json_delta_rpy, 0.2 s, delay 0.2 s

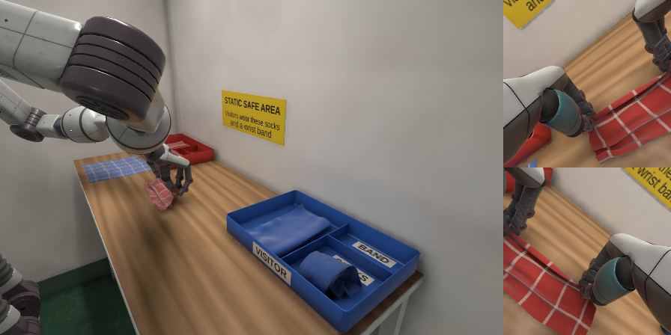R 577 -96 47, 0 0 -100, 100 10 0, 0, tips 21 47 154, 30 63 155, 5 62 154. L 583 91 48, 0 0 -100, -99 11 0, 0, tips 21 -48 154, 32 -63 155, 5 -62 154. Base. Camera 262 -967 477, 56 75 -36, 80 -59 1

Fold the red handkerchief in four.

{"right": {"position": {"x": 0.9, "y": 0.0, "z": 4.0}}, "left": {"position": {"x": 0.1, "y": -0.4, "z": 3.7}}}
